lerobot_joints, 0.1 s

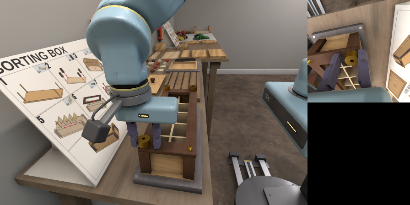R joints -45 49 -19 86 4 57 94, 546 331 84, 0 1 -100, 100 2 0, 33. Torso joints 527. Base. Camera 443 574 297, 23 -86 -46, -97 -22 -7
{"j1.pos": -45.3, "j2.pos": 48.6, "j3.pos": -18.5, "j4.pos": 85.6, "j5.pos": 3.8, "j6.pos": 57.1, "j7.pos": 93.6, "grip.pos": 45, "t1.pos": 527.5, "forward.pos": 0.0, "left.pos": 0.0, "turn_left.pos": 0.0}

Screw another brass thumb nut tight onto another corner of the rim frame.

{"j1.pos": -41.3, "j2.pos": 48.0, "j3.pos": -10.9, "j4.pos": 84.7, "j5.pos": -3.8, "j6.pos": 56.7, "j7.pos": 71.3, "grip.pos": 46, "t1.pos": 527.5, "forward.pos": 0.1, "left.pos": 0.0, "turn_left.pos": 0.0}
